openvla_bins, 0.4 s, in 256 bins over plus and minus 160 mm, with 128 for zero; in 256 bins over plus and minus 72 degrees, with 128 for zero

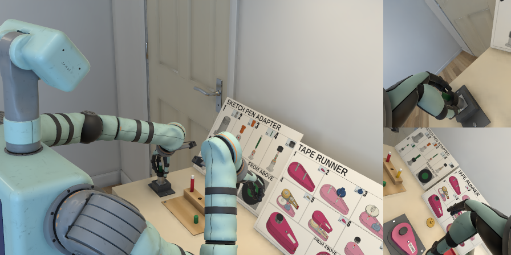R 128 188 1182, 0 92 38, 75 -25 61, 81, tips 13 -10 103, 18 89 104, 3 90 105. L -105 155 1665, -1 92 39, 57 32 -75, 34, tips 12 -16 105, 20 -63 105, 5 -62 105. Camera 851, 0 -92 -38

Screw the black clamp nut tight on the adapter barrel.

128 128 128 128 128 128 255 128 128 128 128 128 128 128 128 128 127 128 128 128 127 128 34 128 122 128 128 133 128 128 134 128
